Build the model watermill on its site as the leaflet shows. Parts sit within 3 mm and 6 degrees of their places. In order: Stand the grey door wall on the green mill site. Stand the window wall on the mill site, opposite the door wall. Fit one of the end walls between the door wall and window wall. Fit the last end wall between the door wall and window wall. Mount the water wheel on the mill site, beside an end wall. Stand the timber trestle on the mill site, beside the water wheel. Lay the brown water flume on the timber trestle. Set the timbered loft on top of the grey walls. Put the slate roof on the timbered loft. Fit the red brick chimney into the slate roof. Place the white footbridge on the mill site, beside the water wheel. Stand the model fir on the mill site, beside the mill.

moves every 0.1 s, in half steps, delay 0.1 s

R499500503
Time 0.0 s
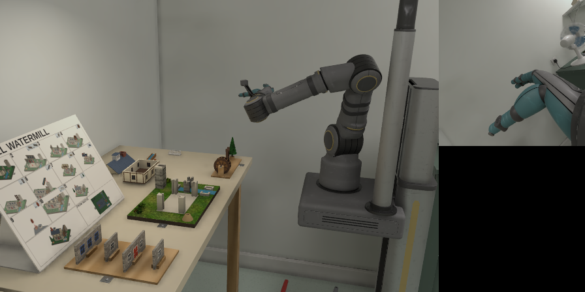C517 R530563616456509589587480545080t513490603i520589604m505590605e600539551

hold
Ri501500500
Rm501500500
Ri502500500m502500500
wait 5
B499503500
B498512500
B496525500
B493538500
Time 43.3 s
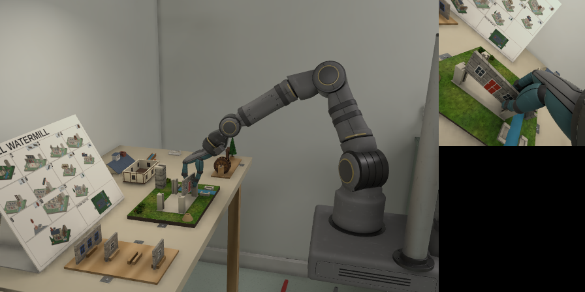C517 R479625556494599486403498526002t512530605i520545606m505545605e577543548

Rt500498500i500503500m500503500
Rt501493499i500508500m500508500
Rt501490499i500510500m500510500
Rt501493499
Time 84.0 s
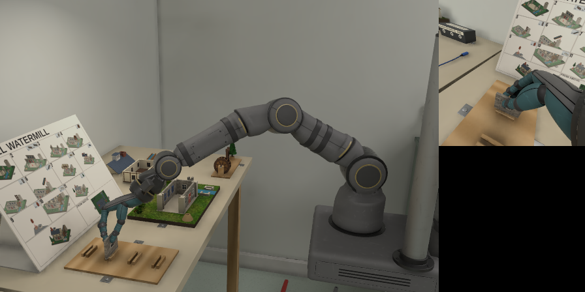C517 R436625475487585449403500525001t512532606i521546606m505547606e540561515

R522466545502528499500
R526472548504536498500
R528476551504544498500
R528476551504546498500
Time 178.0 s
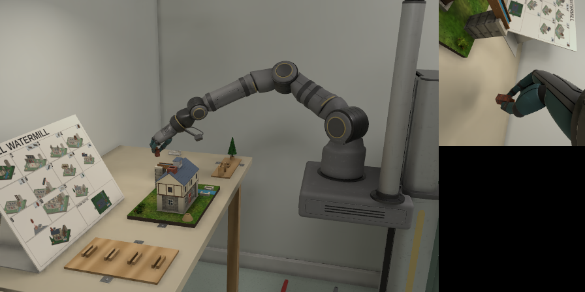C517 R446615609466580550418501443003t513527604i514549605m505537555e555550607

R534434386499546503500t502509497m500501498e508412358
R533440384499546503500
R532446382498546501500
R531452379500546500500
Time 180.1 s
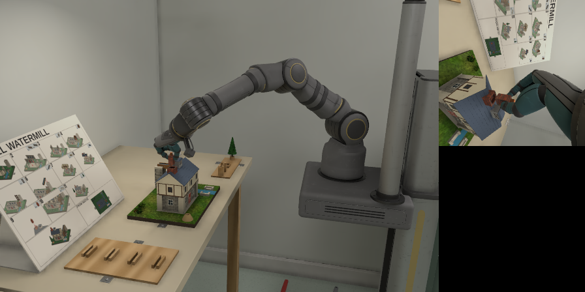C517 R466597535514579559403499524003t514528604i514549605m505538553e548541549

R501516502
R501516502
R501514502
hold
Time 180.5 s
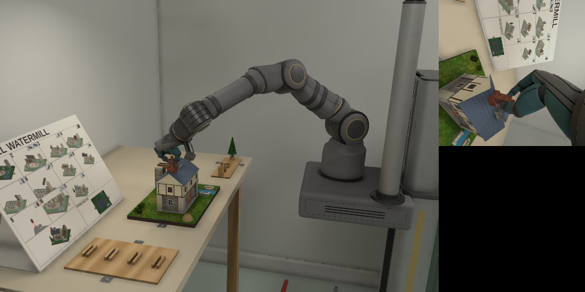C517 R467599536515580559403500524003t513528604i514549605m505538553e547541549

hold
hold
R500496500
R500486500
R500484500
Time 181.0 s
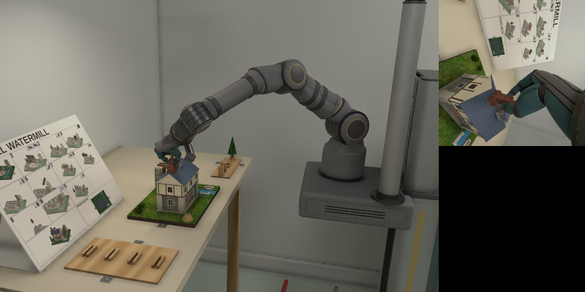C517 R467600536515580559403500524003t512528604i513550605m505538553e547541549

hold
hold
hold
R500498504
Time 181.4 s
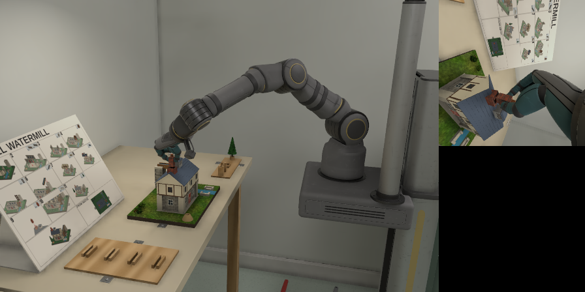C517 R467598535515580559403501524003t514528604i514549605m505538553e548541549

hold
R500500504504500498500
R501500506505500498500
R502504504
R502508504504498498500
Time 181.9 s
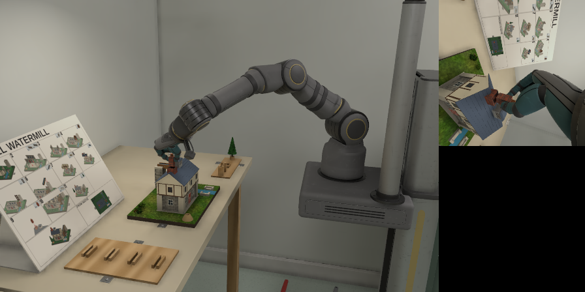C517 R467598536516578560403501524003t514528604i514549605m505538553e547541549

R501514502
R499514503
R499512503
hold
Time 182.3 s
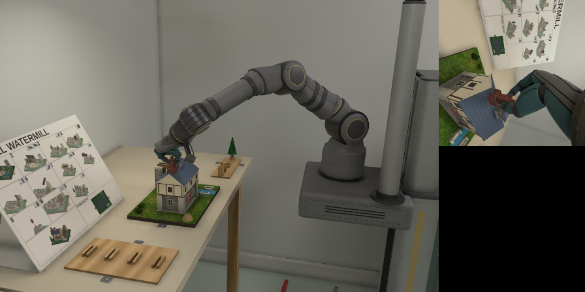C517 R467600536516577561403501523003t513528604i514549605m505538553e547542548

hold
hold
Rt502508499i501492498
Rt500503499i500497499
Rt500499500i500501500
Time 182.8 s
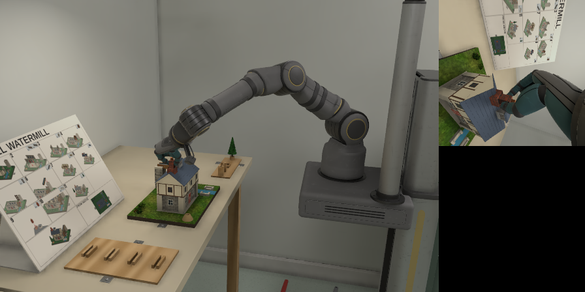C517 R467601536516577561403501523003t514527604i514550605m505538553e547542548

hold
Rt500498500i500502500
R502500504t500498500i500502500
Rt500496500i500505500
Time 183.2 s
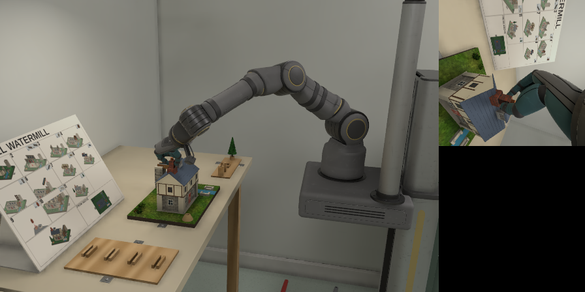C517 R467601536516577561403501523006t513526604i513551605m505538553e547542548

Rt500494500i500507500m500501503
R501498502m500499506
Ri499504500m500498506
Rm500499506
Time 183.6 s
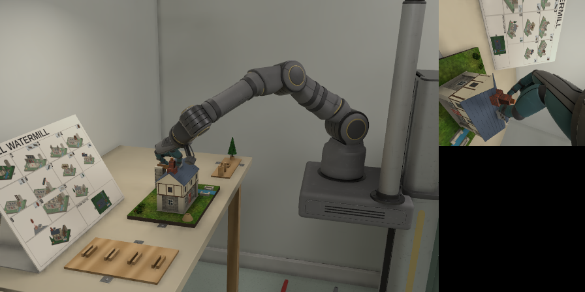C517 R467601536516577561403501523014t513521604i513558605m505538556e547542549

hold
Rm500500502
Rm500500501
Rm500500501
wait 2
R497486493t500497500i500503500
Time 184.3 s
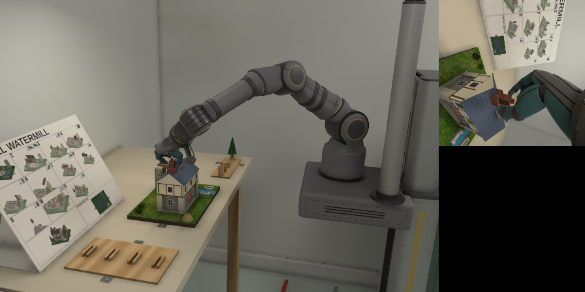C517 R467601536516577561403501523016t513519604i513559605m505537562e547542548

R494472483
R493458475497502499500
R494450481
R494450505494508501500
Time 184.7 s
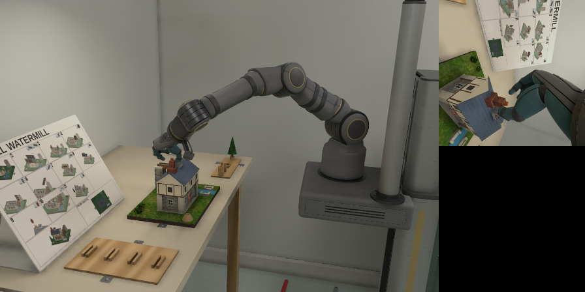C517 R466596533516578561403502524020t513517604i513562605m505537562e547543547

R495456537488516503500e498488525
R496470574481526506500
R498484597475532509500
R498498611474534512500
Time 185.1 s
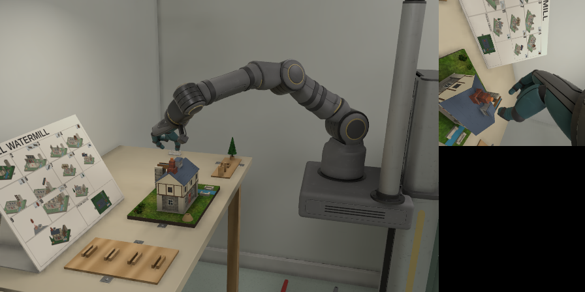C517 R465589539520583553406502533020t513516604i513562605m505537562e546542550

R499506615473536514500
R499512615473536514500
R501514614474538516500
R501516614475538518500
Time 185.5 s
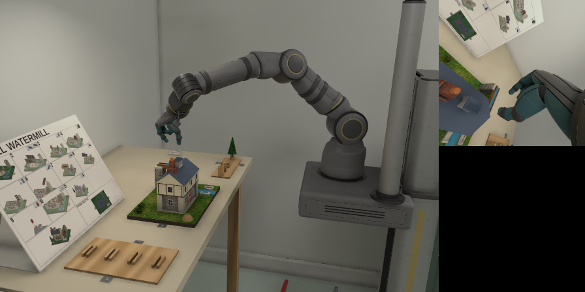C517 R465591558522591534415501553020t513516604i513562605m505537562e549536561

R503520613476538520500
R503522613478536519500
R505524612479536521500
R504526610479536522500e514492546
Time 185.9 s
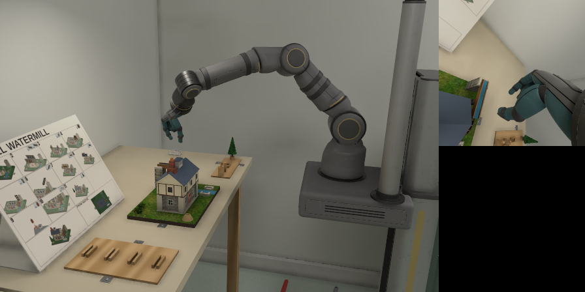C517 R465595577517597516429501570020t513516604i513562605m505537562e553532569

R504526610480538524500
R504528610482536523500
R504528610485536524500
R505530608486536526500
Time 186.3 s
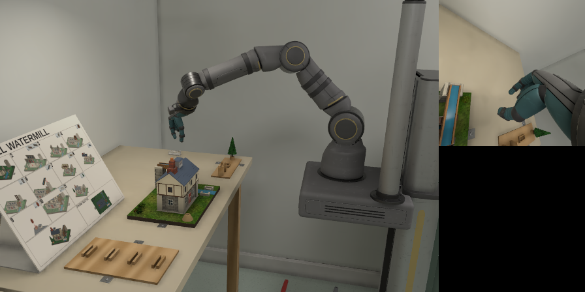C517 R466600596505600502446501584020t513516604i513562605m505537562e555531577

R507530607488538527500
R506532605488538527500
R506532605491538528500
R504536606491536528500
